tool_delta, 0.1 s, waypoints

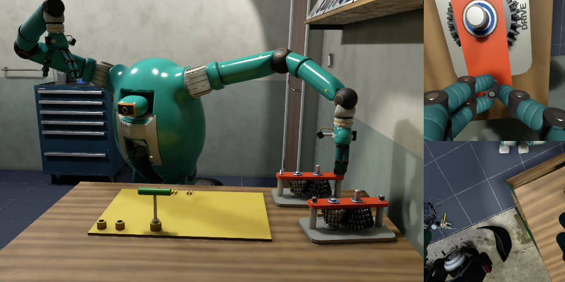R -562 106 1425, 0 100 0, 90 0 -44, 126, tips 0 -75 146, 12 74 147, -12 74 147. L 426 396 1203, 0 100 0, 22 0 97, 2, tips 0 11 146, 12 -8 147, -12 -7 147. Base. Camera 507, 0 24 97, 100 -1 0

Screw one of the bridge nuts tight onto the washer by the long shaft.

R500499500500500500500 L499499500501499558499t500493497i500503499m500505498 B500500500
